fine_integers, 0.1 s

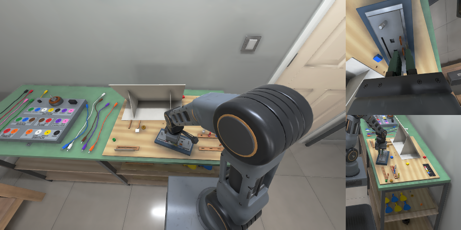R 340 172 74, 0 0 -100, -94 33 0, 13. Base. Head 2 50. Camera 17 170 661, 64 2 -77, 4 -100 0
34001,17167,7350,18193,-25602,59,1336,0,0,0,382,8754

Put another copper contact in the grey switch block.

34110,14279,9643,19184,-24869,61,1336,-3,0,-3,380,8751
